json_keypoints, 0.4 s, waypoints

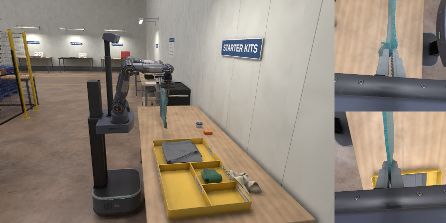R 454 -222 1206, 0 18 -98, 100 0 0, 3. L 456 223 1223, 0 -57 -82, -100 1 0, 5. Base. Camera 185 -1875 1594, 16 94 -30, 99 -16 2
{"right": {"points": [453.2, -242.8, 1323.8, 442.1, -221.5, 1205.7, 465.3, -221.5, 1205.8]}, "left": {"points": [456.2, 291.6, 1321.0, 443.2, 223.1, 1222.6, 468.1, 222.9, 1222.6]}, "base": [0.0, 0.0, 0.000]}

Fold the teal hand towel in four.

{"right": {"points": [455.3, -243.0, 1323.7, 445.8, -221.7, 1205.6, 465.8, -221.8, 1205.7]}, "left": {"points": [458.4, 291.8, 1321.1, 444.3, 222.9, 1222.9, 471.2, 222.7, 1222.9]}, "base": [-0.1, -0.4, 0.000]}
